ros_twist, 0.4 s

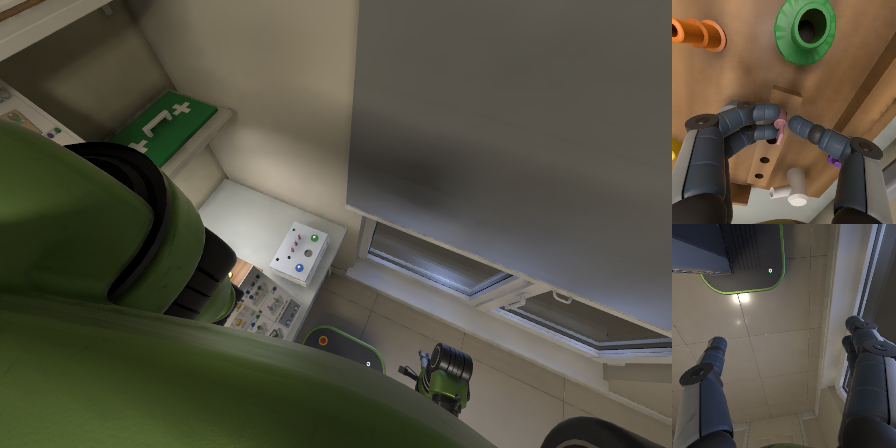R 152 -219 119, 11 0 -99, 99 0 11, 126, tips 0 -75 146, 12 74 147, -12 74 147. L 79 696 30, 0 0 -100, -19 98 0, 8, tips 0 13 129, 12 -12 131, -12 -12 130. Base. Head 25 62. Camera 88 29 1040, 43 20 -88, 42 -91 0

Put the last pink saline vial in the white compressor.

right_twist: {linear: {x: 0.000, y: 0.000, z: 0.000}, angular: {x: 0.00, y: 0.00, z: 0.00}}
right_gripper: {position: 0.126}
right_thumb: {thumb_x: 0.000, thumb_y: 0.000, thumb_z: 0.000}
right_index: {index_x: 0.000, index_y: 0.000, index_z: 0.000}
right_middle: {middle_x: 0.000, middle_y: 0.000, middle_z: 0.000}
left_twist: {linear: {x: 0.000, y: 0.000, z: 0.000}, angular: {x: 0.00, y: 0.00, z: 0.00}}
left_gripper: {position: 0.000}
left_thumb: {thumb_x: 0.000, thumb_y: 0.002, thumb_z: 0.001}
left_index: {index_x: 0.000, index_y: 0.000, index_z: -0.002}
left_middle: {middle_x: 0.000, middle_y: 0.013, middle_z: 0.000}
cmd_vel: {linear: {x: 0.000, y: 0.000}, angular: {z: 0.000}}
head: {pan: 0.00, tilt: 0.00}
